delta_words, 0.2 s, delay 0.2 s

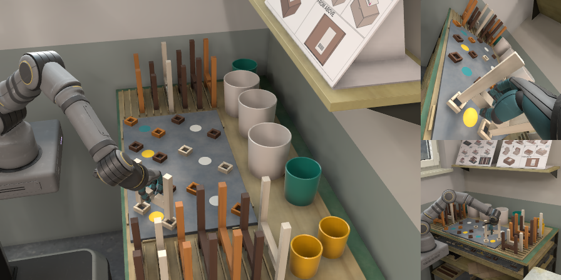R -156 835 889, 3 100 5, 57 -6 82, 12, tips 13 27 104, 20 51 105, 5 51 105. Base. Camera 929, 0 59 81, 100 1 0

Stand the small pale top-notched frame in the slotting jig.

R right 1 down 12 away 1 ccw 1 tipright 2 close 12t503519493i498491497m500492497 B500500500
